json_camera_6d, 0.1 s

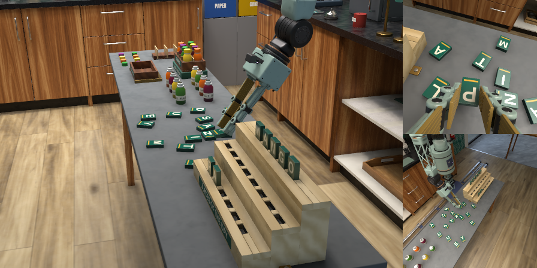R 81 -31 1523, -56 81 16, -34 -40 85, 35. Camera 642, -2 -92 -39
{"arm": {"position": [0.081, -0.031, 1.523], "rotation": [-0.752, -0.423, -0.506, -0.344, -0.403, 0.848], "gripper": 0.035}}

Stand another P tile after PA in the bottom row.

{"arm": {"position": [0.054, -0.043, 1.484], "rotation": [-0.788, -0.292, -0.542, -0.378, -0.467, 0.800], "gripper": 0.000}}
